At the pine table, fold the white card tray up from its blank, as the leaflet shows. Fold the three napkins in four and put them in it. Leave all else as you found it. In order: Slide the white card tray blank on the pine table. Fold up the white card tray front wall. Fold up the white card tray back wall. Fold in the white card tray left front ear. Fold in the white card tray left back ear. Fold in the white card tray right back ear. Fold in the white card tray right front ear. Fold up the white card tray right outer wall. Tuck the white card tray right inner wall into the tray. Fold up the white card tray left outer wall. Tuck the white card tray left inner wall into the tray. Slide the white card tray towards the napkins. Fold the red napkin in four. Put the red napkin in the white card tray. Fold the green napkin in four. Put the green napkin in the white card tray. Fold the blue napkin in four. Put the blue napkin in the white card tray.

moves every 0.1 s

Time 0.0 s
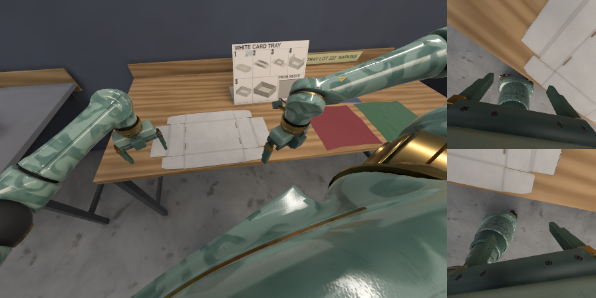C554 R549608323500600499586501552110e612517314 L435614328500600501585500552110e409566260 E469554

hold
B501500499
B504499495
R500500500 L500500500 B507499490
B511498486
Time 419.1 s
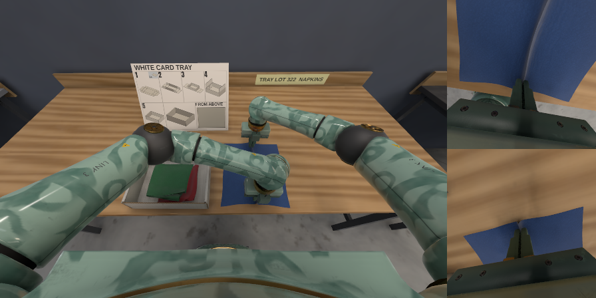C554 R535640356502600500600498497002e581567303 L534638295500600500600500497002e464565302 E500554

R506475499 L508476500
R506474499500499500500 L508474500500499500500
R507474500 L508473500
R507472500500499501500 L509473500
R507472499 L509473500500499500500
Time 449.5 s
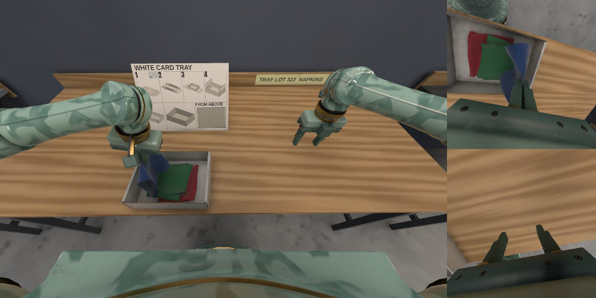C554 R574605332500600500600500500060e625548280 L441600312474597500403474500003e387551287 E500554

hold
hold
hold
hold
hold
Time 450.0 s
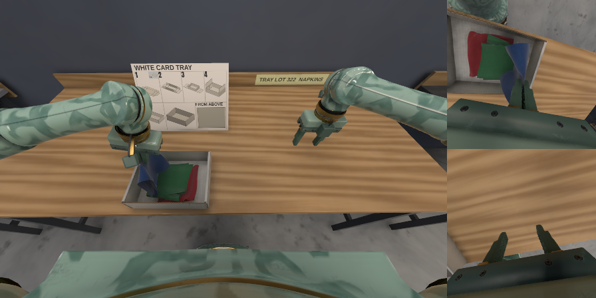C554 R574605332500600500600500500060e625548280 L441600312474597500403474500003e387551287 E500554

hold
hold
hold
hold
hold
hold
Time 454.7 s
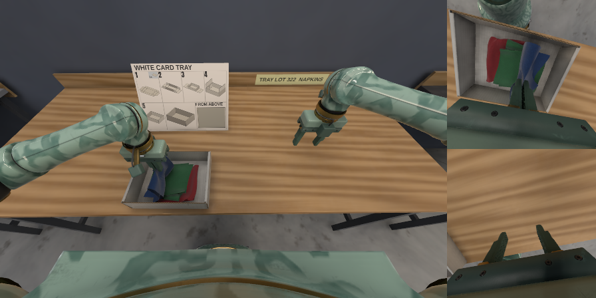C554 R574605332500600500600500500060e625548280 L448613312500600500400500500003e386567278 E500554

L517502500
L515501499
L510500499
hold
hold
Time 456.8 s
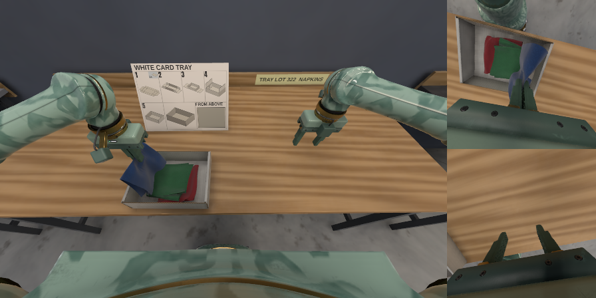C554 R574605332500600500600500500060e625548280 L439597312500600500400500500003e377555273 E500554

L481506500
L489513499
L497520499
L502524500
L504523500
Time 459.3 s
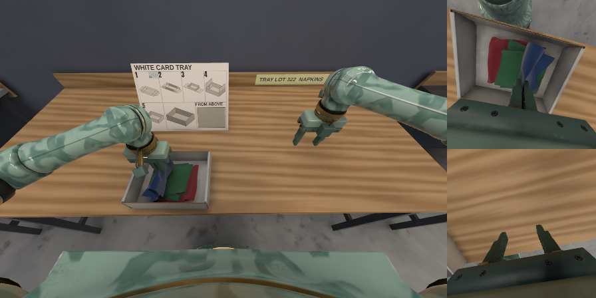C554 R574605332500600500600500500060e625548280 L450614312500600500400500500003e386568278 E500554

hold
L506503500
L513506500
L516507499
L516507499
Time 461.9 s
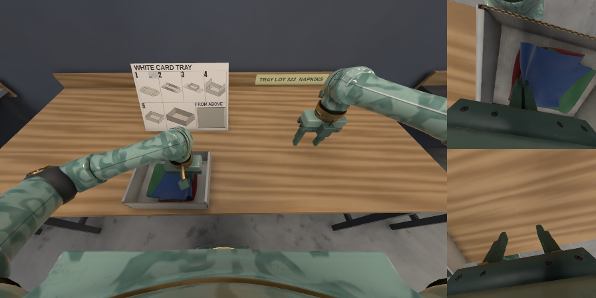C554 R574605332500600500600500500060e625548280 L470630312500600500400500499003e403581284 E500554

L483468500
L485467500
L488466500e489478505
L492463500e492477508
L496461500
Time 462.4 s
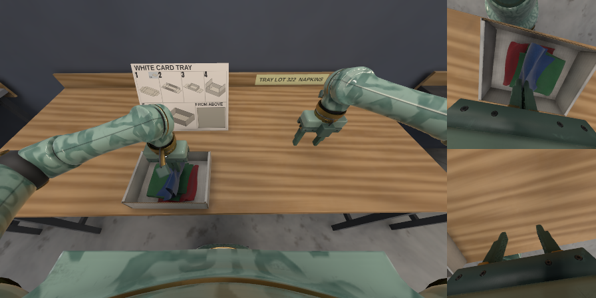C554 R574605332500600500600500500060e625548280 L463611312500600500400500500003e396568287 E500554

L501461500
L506461500
L513461500
L519463500
L525467500
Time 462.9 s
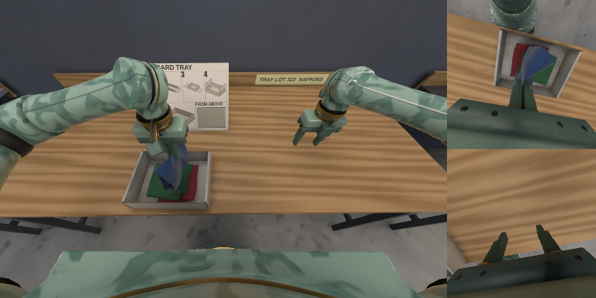C554 R574605332500600500600500500060e625548280 L468590312500600500400500500003e399551297 E500554

L529474500
L535484500
L541493500e538495518
L543497500e541500516
L543499500
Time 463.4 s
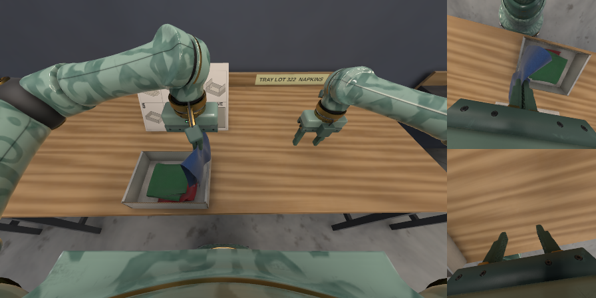C554 R574605332500600500600500500060e625548280 L488582312499600499400499500003e418543307 E500554

L542500500
L541502499
L539506500
L536511500
L533516500e532518499
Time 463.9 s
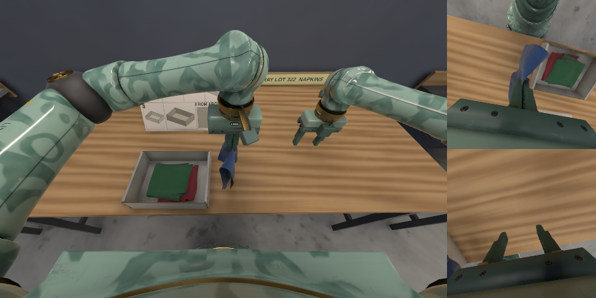C554 R574605332500600500600500500060e625548280 L510584312499600499400499500003e439543311 E500554

L531520500
L531521500
L530520500
L530520500
L527518500
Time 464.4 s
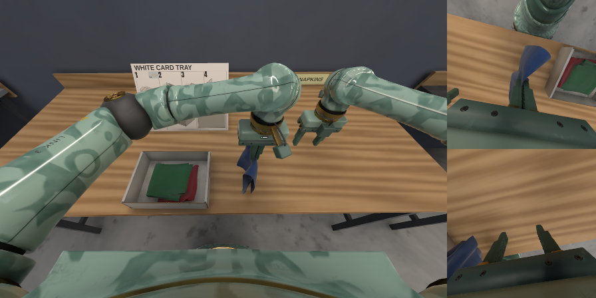C554 R574605332500600500600500500060e625548280 L527595312499600499400499500003e456553308 E500554

L516511500
hold
hold
hold
hold
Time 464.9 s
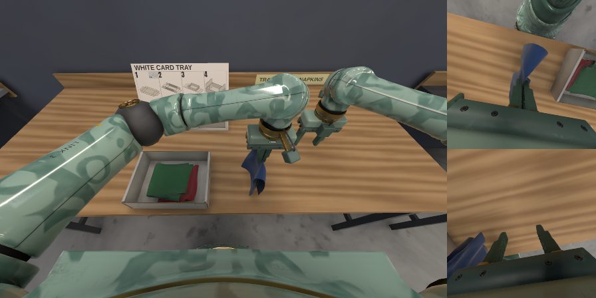C554 R574605332500600500600500500060e625548280 L532598312500600500400500500003e460555307 E500554

hold
hold
hold
hold
hold
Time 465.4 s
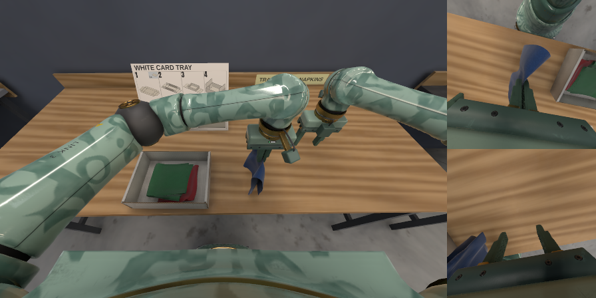C554 R574605332500600500600500500060e625548280 L532598312500600500400500500003e460555307 E500554

hold
hold
hold
hold
hold
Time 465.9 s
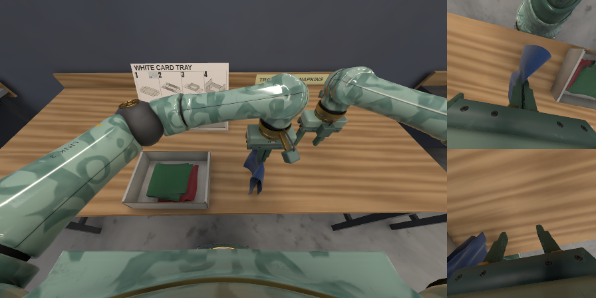C554 R574605332500600500600500500060e625548280 L532598312500600500400500500003e460555307 E500554

hold
hold
hold
hold
hold
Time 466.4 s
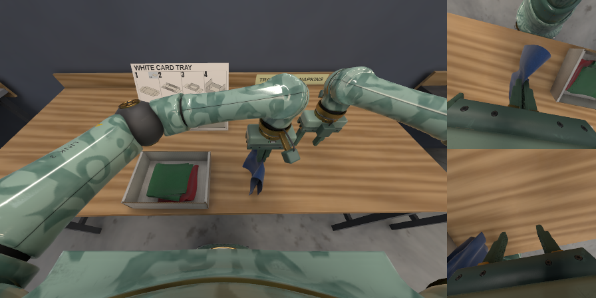C554 R574605332500600500600500500060e625548280 L532598312500600500400500500003e460555307 E500554

hold
hold
hold
hold
hold
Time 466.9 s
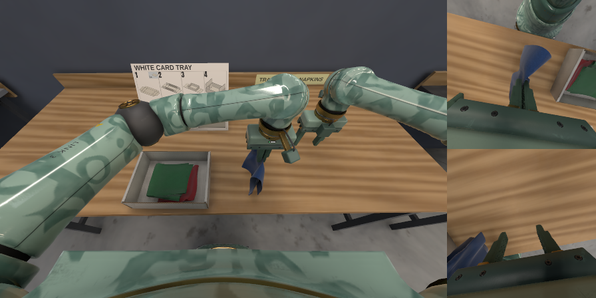C554 R574605332500600500600500500060e625548280 L532598312500600500400500500003e460555307 E500554

hold
L501505499
L502511499
L503514499
L503513500
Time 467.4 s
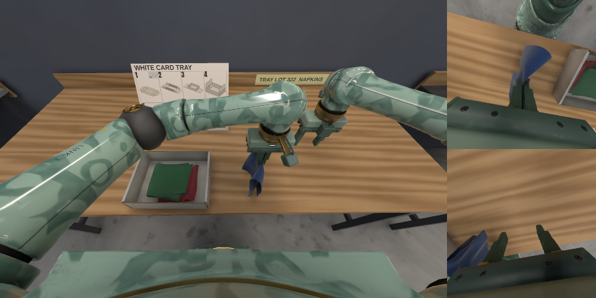C554 R574605332500600500600500500060e625548280 L532602312500600500400500500003e461558306 E500554

L506512500
L510511499
L512510499e512510493
L512510500
L512510499
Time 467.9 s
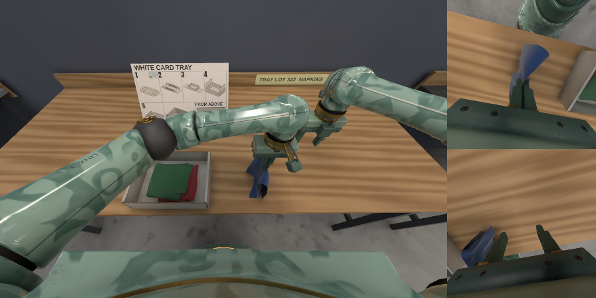C554 R574605332500600500600500500060e625548280 L537608312500600499400500500003e466563303 E500554

L512510499
L507511500
L502512499
L495510500
L489507500
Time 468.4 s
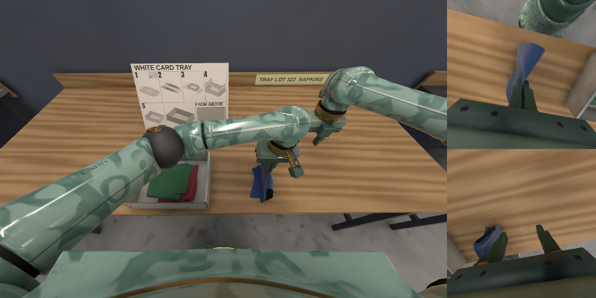C554 R574605332500600500600500500060e625548280 L540615312500600500400500500003e469567300 E500554

L487506499
L488505499
L493502499
hold
hold
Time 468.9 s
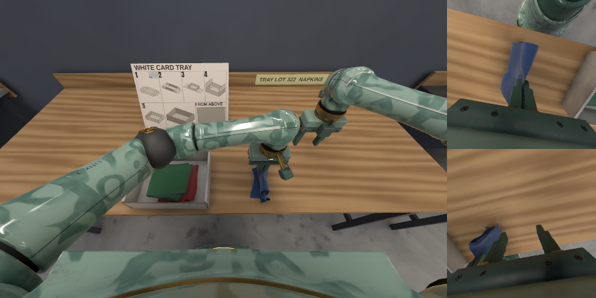C554 R574605332500600500600500500060e625548280 L536617312500600500400500500003e464568301 E500554

hold
hold
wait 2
L502494500
L505487500
L506484500
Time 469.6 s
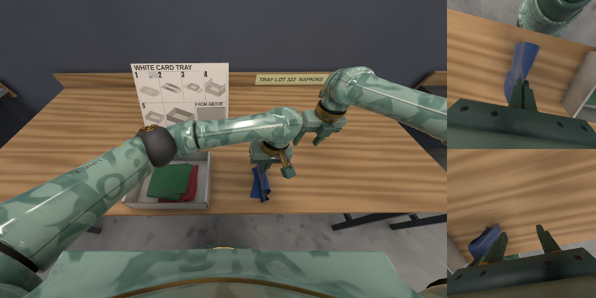C554 R574605332500600500600500500060e625548280 L536615312500600500400500500003e465566302 E500554

L507484500
L511486500
L514490499
L515493499
L513495500
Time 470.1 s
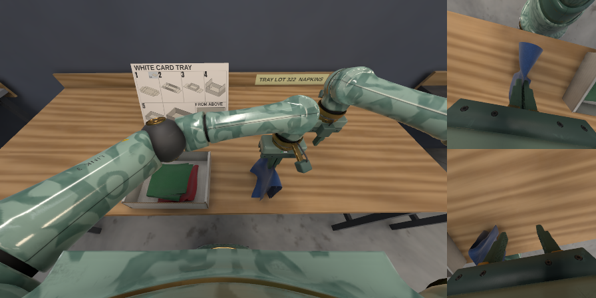C554 R574605332500600500600500500060e625548280 L543608312500600500400500500003e472561301 E500554

L508497500
hold
hold
hold
hold
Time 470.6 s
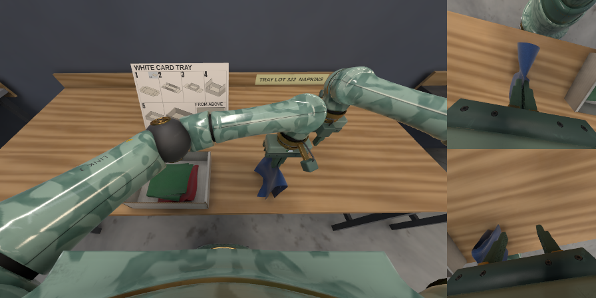C554 R574605332500600500600500500060e625548280 L545607312500600500400500500003e474561300 E500554

hold
hold
hold
hold
hold
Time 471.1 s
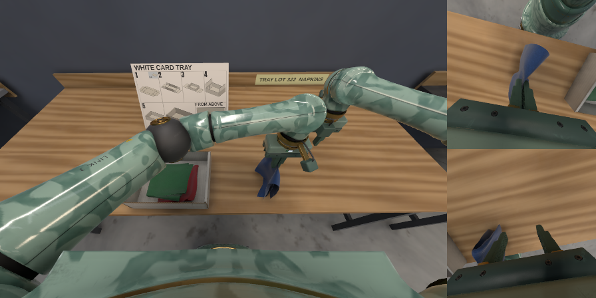C554 R574605332500600500600500500060e625548280 L545607312500600500400500500003e474561300 E500554

hold
hold
hold
hold
hold
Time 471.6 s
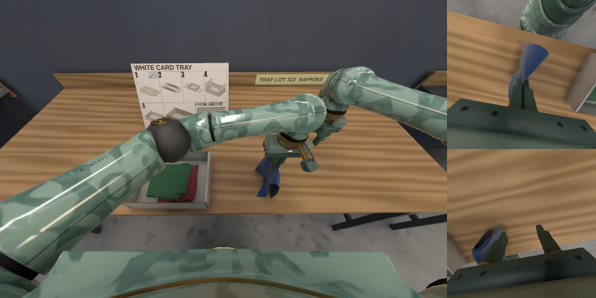C554 R574605332500600500600500500060e625548280 L545607312500600500400500500003e474561300 E500554

hold
hold
hold
hold
hold
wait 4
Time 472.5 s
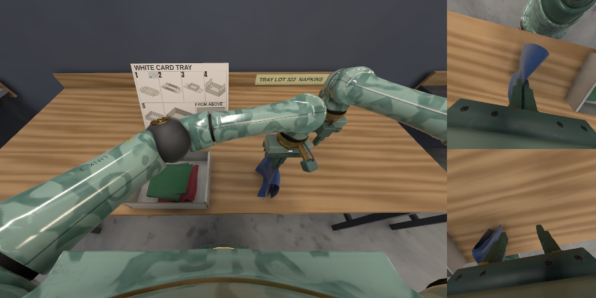C554 R574605332500600500600500500060e625548280 L545607312500600500400500500003e474561300 E500554

L499505499
L498511499
L497513500
L495511500
L490508499
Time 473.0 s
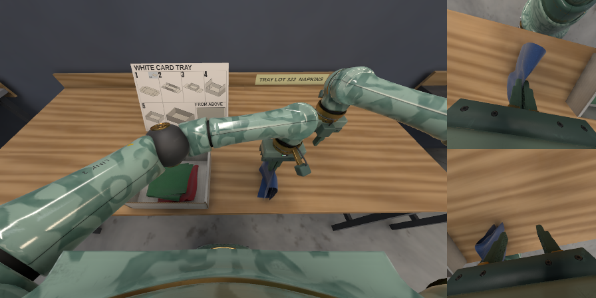C554 R574605332500600500600500500060e625548280 L544613312500600500400500500003e472564300 E500554

L486505499
L483503500
L482501500
L483500499e483506503
L484500499
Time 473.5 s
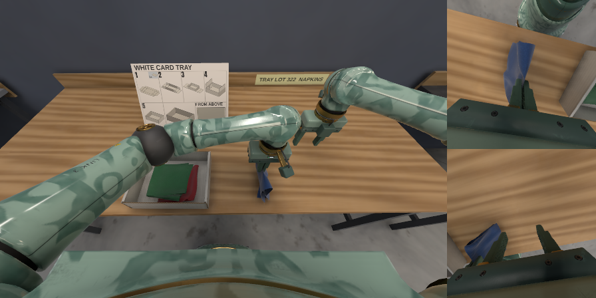C554 R574605332500600500600500500060e625548280 L534614312501600500400501500003e463567302 E500554

L484501499
L484501500
L485500500
L487500499
L492500499
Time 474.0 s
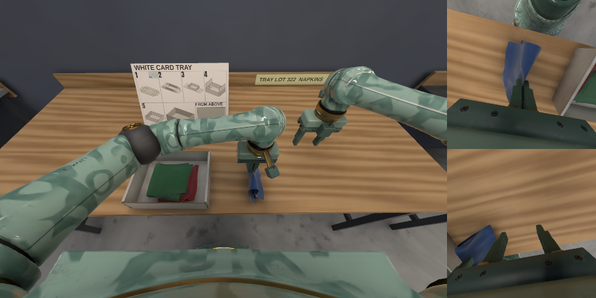C554 R574605332500600500600500500060e625548280 L526615312500600500400500500003e455568304 E500554

hold
hold
hold
hold
hold
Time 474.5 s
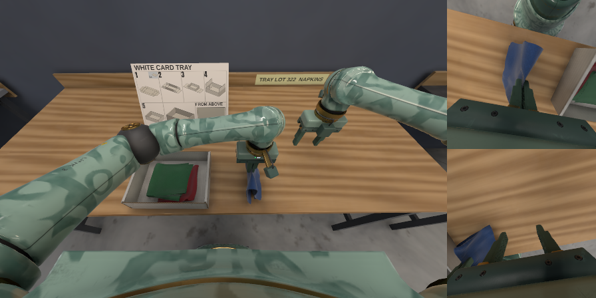C554 R574605332500600500600500500060e625548280 L526615312500600500400500500003e454568304 E500554

hold
hold
hold
hold
L504494500
L509489500
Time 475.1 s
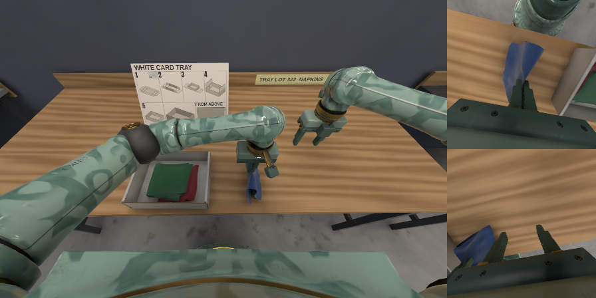C554 R574605332500600500600500500060e625548280 L527614312500600500400500500003e455567304 E500554

L512489500
L513490500
L515491500
L516493499
L516495500
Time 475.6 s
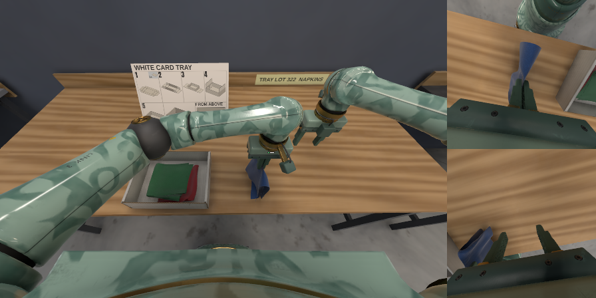C554 R574605332500600500600500500060e625548280 L534609312500600499400500500003e463563304 E500554

L514496500
L508497499
hold
L500499500
hold
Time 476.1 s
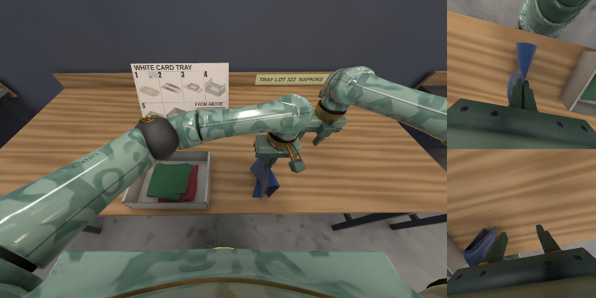C554 R574605332500600500600500500060e625548280 L539608312500600500400500500003e467562303 E500554

hold
hold
hold
hold
hold
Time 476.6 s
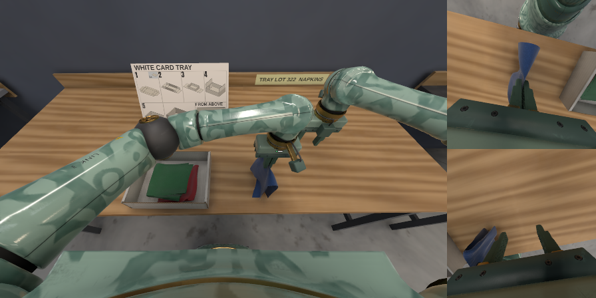C554 R574605332500600500600500500060e625548280 L539608312500600500400500500003e467562303 E500554

hold
hold
hold
hold
hold
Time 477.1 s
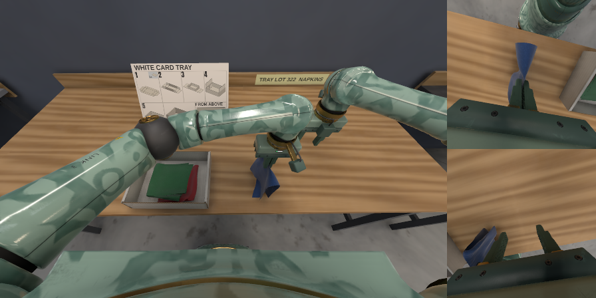C554 R574605332500600500600500500060e625548280 L539608312500600500400500500003e467562303 E500554

hold
hold
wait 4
R499501496499504503496 L498494498500495500500
R498503493497509507500 L496488497500491500500
R498504491496511509496 L496485497500489500500
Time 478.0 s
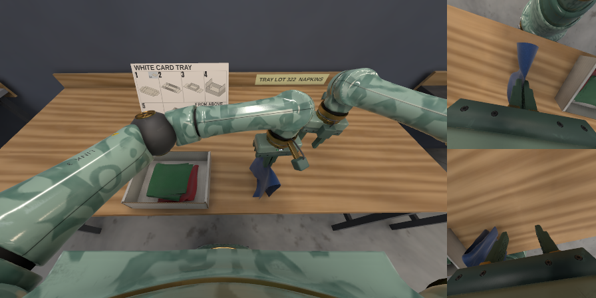C554 R573606330493600497599507491054e626548278 L538604311500600500400500490003e466560304 E500554

R499505491496511509496 L496485497500489500500
R499505491497511508496 L495485497500488500500
R498504491497512508496 L495486496500488500500
R498504491496512509496 L495487496500488500500
R498504491496511510496 L495489496500488500500
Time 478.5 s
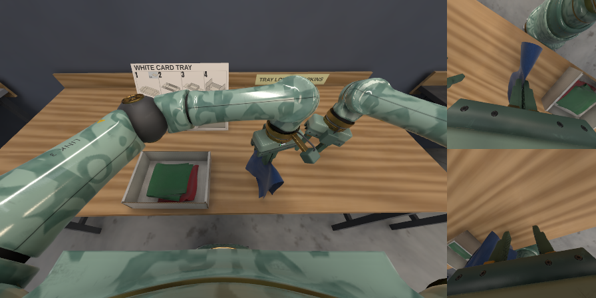C554 R572609326475597494592521468044e630549272 L535597310501600500405501468003e463552307 E500554

R498504492496512510496 L495492496500488501500e496494502
R498504492496512509496 L495494495500487501500e496494502
R499504491496512509496 L494496495499487500500
R498504491496513510496 L493498495500487500500
R498504491496513511496 L494498495500486500500
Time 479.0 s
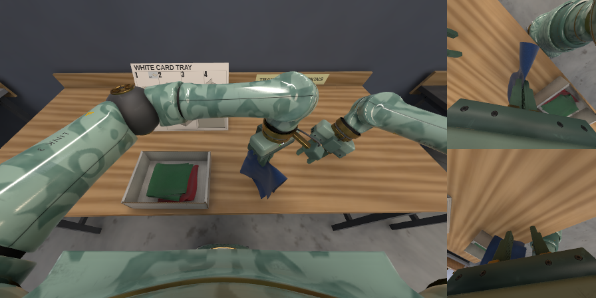C554 R571612321457590495576534445034e634550264 L532595307500600500416500445003e460548308 E500554

R498504491496513511496 L494498495500486500500
R498505491496514510496 L494498494500486500500
R496505491496514510496 L493498494500486500500
R493506490493511510496 L493498494499486500500
R490507488490509511496 L493498494499486500500
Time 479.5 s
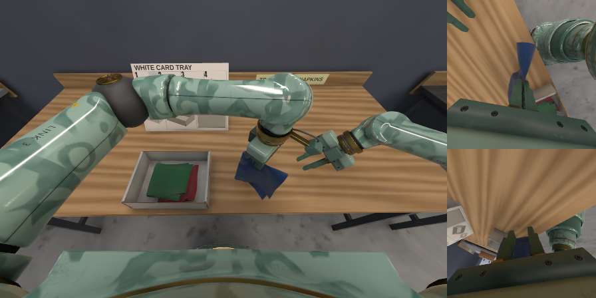C554 R569615316439579498553539425024e637550256 L528594304500600500434500425003e456544310 E500554

R488508488489508511496 L494498495500486500500
R487508488489508510496 L494498495500486501500
R487508488489509510496 L494498494500487501500
R487508489489509510496 L494498494500487500500
R488507489489508510496 L494498495500487500500e494497501
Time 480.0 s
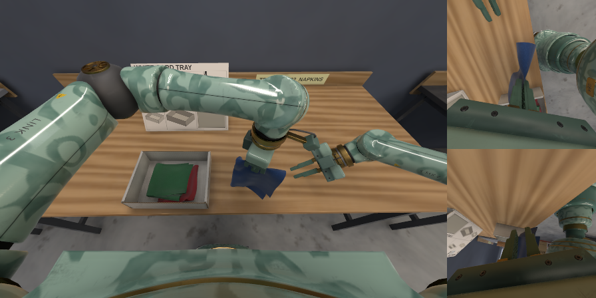C554 R561620309424565494532530410014e636553255 L525593301500600500456500410003e453539310 E500554

R488507490490507510496 L494498495500487500500
R488507490490507510496 L494498495500487500500
R489507490490508509497 L494498495500488500500
R489507490491508509497 L494498495499488500500
R489506491491507509500 L495498495499488500500
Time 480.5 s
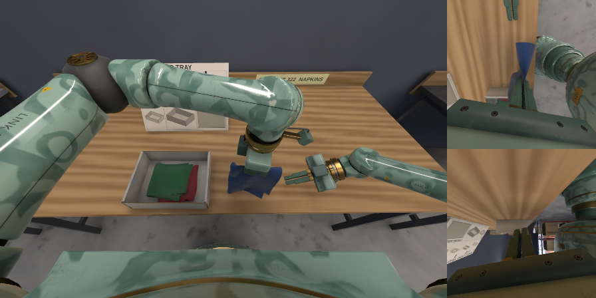C554 R555624304413549495514516402004e636558254 L522592299500600500479500402003e450536311 E500554

R490506491491507509500 L495498496500488500500
R490507491491507508497 L495498496500489500500
R490506491491507508500e497514493 L495498495500489501500
R491505492492506508500e496519488 L495499495500490501500
R495503495495504505500e497514490 L497499497500494500500
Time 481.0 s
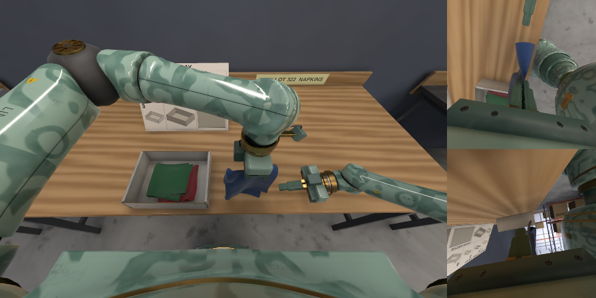C554 R550627299406535500501501400000e634565250 L519592297500600500500500400003e448532311 E500554

hold
hold
hold
hold
hold
